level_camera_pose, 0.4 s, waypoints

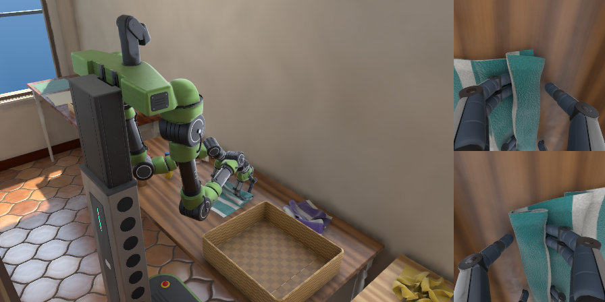R 99 1099 1559, 0 100 0, -76 0 -65, 52, tips 0 -35 145, 12 34 146, -12 34 146. L -13 1099 1675, 0 100 0, 76 0 65, 51, tips 0 34 146, 12 -34 147, -12 -33 147. Base. Camera 1920, 0 48 88, 100 -1 0
R525775640500600500424500435052t500500500i500500500m500500500 L497775669500600500576500565051t500500500i500500500m500500500 B500500500

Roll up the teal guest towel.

R526774641500600500424500435019t500516500i500485500m500485500 L497775670500600500576500565015t500482500i500517500m500516500
